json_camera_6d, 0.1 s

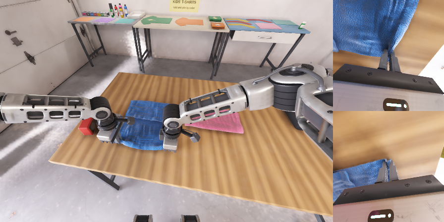R 19 155 537, 0 67 74, -14 74 -66, 6. L -217 130 560, 0 67 75, -14 74 -66, 7. Base. Head 0 48. Camera 518, 0 -67 -74
{"right": {"position": [0.019, 0.155, 0.537], "rotation": [0.990, 0.105, -0.090, -0.138, 0.737, -0.661], "gripper": 0.006}, "left": {"position": [-0.217, 0.130, 0.560], "rotation": [0.990, 0.109, -0.095, -0.144, 0.738, -0.660], "gripper": 0.007}, "base": [0.000, 0.000, 0.000], "head": [0.001, 0.839]}

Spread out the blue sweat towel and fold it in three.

{"right": {"position": [0.020, 0.157, 0.540], "rotation": [0.990, 0.104, -0.091, -0.138, 0.738, -0.661], "gripper": 0.007}, "left": {"position": [-0.217, 0.132, 0.562], "rotation": [0.990, 0.109, -0.094, -0.144, 0.736, -0.662], "gripper": 0.008}, "base": [0.000, 0.000, 0.000], "head": [0.001, 0.839]}
